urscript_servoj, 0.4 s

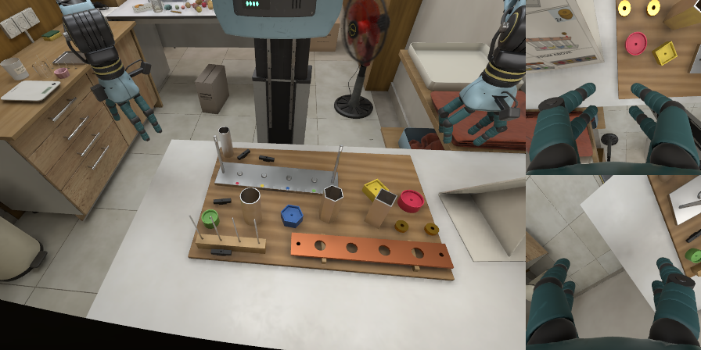R joints 72 90 -85 132 82 -81 -18, 336 -328 194, 0 0 -100, 50 87 0, 112, tips 19 -66 131, 19 66 131, -19 66 131, -19 -66 131. L joints 86 111 -98 126 -96 80 -75, 295 451 195, 0 0 -100, 0 -100 0, 46, tips 19 31 131, 19 -31 131, -19 -31 131, -19 31 131. Torso joints 784. Base. Camera 816 97 608, -63 -14 -76, -16 99 -4
servoj([1.2630, 1.5769, -1.4800, 2.3095, 1.4244, -1.4133, -0.3060]) # right
rq_move(0) # right
set_thumb([0.019, -0.066, 0.131]) # right
set_index([0.019, 0.066, 0.131]) # right
set_middle([-0.019, 0.066, 0.131]) # right
set_ring([-0.019, -0.066, 0.131]) # right
servoj([1.5050, 1.9363, -1.7168, 2.1949, -1.6745, 1.3902, -1.3044]) # left
rq_move(150) # left
set_thumb([0.019, 0.031, 0.131]) # left
set_index([0.019, -0.031, 0.131]) # left
set_middle([-0.019, -0.031, 0.131]) # left
set_ring([-0.019, 0.031, 0.131]) # left
set_torso([0.784])
set_base([0.000, 0.000, 0.0000])

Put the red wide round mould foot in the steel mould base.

servoj([1.2630, 1.5755, -1.4801, 2.3078, 1.4246, -1.4135, -0.3066]) # right
servoj([1.4560, 1.7262, -1.7794, 2.1140, -1.7258, 1.2903, -1.2848]) # left
rq_move(133) # left
set_thumb([0.019, 0.035, 0.131]) # left
set_index([0.019, -0.035, 0.131]) # left
set_middle([-0.019, -0.035, 0.131]) # left
set_ring([-0.019, 0.035, 0.131]) # left
